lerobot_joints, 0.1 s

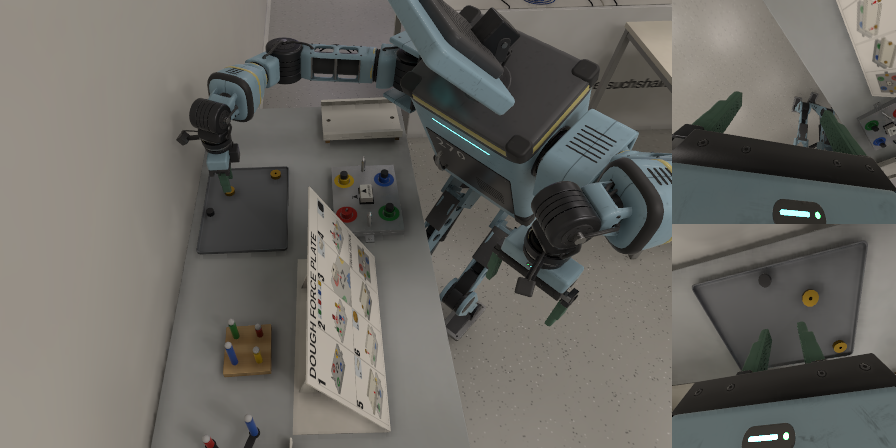R joints 121 50 -86 77 -90 96 -116, 592 -378 106, 0 0 -100, -61 -79 0, 37. L joints 11 131 33 104 130 -89 32, 437 350 286, 0 0 -100, 0 -100 0, 110. Torso joints 387. Base. Camera 955 473 1006, -41 -48 -77, -75 66 -1
{"right_j1.pos": 120.9, "right_j2.pos": 50.2, "right_j3.pos": -85.8, "right_j4.pos": 76.5, "right_j5.pos": -89.7, "right_j6.pos": 96.3, "right_j7.pos": -116.1, "right_grip.pos": 34, "left_j1.pos": 10.6, "left_j2.pos": 131.1, "left_j3.pos": 33.3, "left_j4.pos": 103.7, "left_j5.pos": 129.9, "left_j6.pos": -89.2, "left_j7.pos": 32.0, "left_grip.pos": 100, "t1.pos": 387.4, "forward.pos": 0.0, "left.pos": 0.0, "turn_left.pos": 0.0}

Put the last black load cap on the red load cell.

{"right_j1.pos": 121.0, "right_j2.pos": 50.9, "right_j3.pos": -85.7, "right_j4.pos": 77.4, "right_j5.pos": -89.6, "right_j6.pos": 96.3, "right_j7.pos": -115.8, "right_grip.pos": 34, "left_j1.pos": 11.2, "left_j2.pos": 131.0, "left_j3.pos": 33.4, "left_j4.pos": 104.4, "left_j5.pos": 130.0, "left_j6.pos": -89.3, "left_j7.pos": 32.6, "left_grip.pos": 100, "t1.pos": 387.4, "forward.pos": 23.0, "left.pos": 12.1, "turn_left.pos": 0.0}
